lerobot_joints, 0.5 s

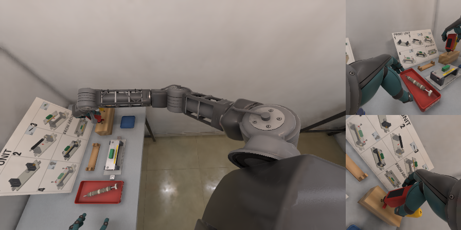R joints 55 22 -52 71 34 -61 -3, 723 -156 1003, 19 -28 -94, 83 56 0, 63, tips 15 7 124, 21 85 125, 4 86 125, -13 85 121. L joints -11 64 -32 137 -11 -47 103, 410 188 962, 32 -44 -84, -94 -27 -22, 72, tips 15 -3 124, 21 -90 125, 4 -90 125, -13 -91 121. Torso joints 445. Camera 189 -58 1591, 21 -43 -88, -90 -44 0
{"right_j1.pos": 55.4, "right_j2.pos": 22.4, "right_j3.pos": -51.7, "right_j4.pos": 70.8, "right_j5.pos": 34.2, "right_j6.pos": -61.3, "right_j7.pos": -3.3, "right_grip.pos": 66, "right_thumb_x.pos": 14.6, "right_thumb_y.pos": 7.1, "right_thumb_z.pos": 124.2, "right_index_x.pos": 20.9, "right_index_y.pos": 85.5, "right_index_z.pos": 124.9, "right_middle_x.pos": 3.8, "right_middle_y.pos": 85.5, "right_middle_z.pos": 125.2, "right_ring_x.pos": -12.6, "right_ring_y.pos": 85.2, "right_ring_z.pos": 121.4, "left_j1.pos": -11.2, "left_j2.pos": 64.2, "left_j3.pos": -32.4, "left_j4.pos": 137.2, "left_j5.pos": -10.9, "left_j6.pos": -47.0, "left_j7.pos": 103.0, "left_grip.pos": 76, "left_thumb_x.pos": 15.1, "left_thumb_y.pos": -2.8, "left_thumb_z.pos": 124.4, "left_index_x.pos": 20.6, "left_index_y.pos": -90.1, "left_index_z.pos": 125.1, "left_middle_x.pos": 3.5, "left_middle_y.pos": -90.4, "left_middle_z.pos": 125.0, "left_ring_x.pos": -12.7, "left_ring_y.pos": -91.2, "left_ring_z.pos": 121.4, "t1.pos": 445.4}

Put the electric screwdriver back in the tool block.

{"right_j1.pos": 57.9, "right_j2.pos": 22.9, "right_j3.pos": -50.5, "right_j4.pos": 75.1, "right_j5.pos": 35.2, "right_j6.pos": -67.3, "right_j7.pos": -2.4, "right_grip.pos": 66, "right_thumb_x.pos": 14.7, "right_thumb_y.pos": 7.8, "right_thumb_z.pos": 124.6, "right_index_x.pos": 20.8, "right_index_y.pos": 86.1, "right_index_z.pos": 124.8, "right_middle_x.pos": 3.9, "right_middle_y.pos": 85.8, "right_middle_z.pos": 124.7, "right_ring_x.pos": -12.6, "right_ring_y.pos": 85.7, "right_ring_z.pos": 121.2, "left_j1.pos": -11.2, "left_j2.pos": 64.2, "left_j3.pos": -32.4, "left_j4.pos": 137.2, "left_j5.pos": -10.9, "left_j6.pos": -47.0, "left_j7.pos": 103.0, "left_grip.pos": 75, "left_thumb_x.pos": 15.1, "left_thumb_y.pos": -2.9, "left_thumb_z.pos": 124.4, "left_index_x.pos": 20.5, "left_index_y.pos": -90.3, "left_index_z.pos": 125.0, "left_middle_x.pos": 3.5, "left_middle_y.pos": -90.5, "left_middle_z.pos": 125.0, "left_ring_x.pos": -12.7, "left_ring_y.pos": -91.2, "left_ring_z.pos": 121.4, "t1.pos": 445.4}
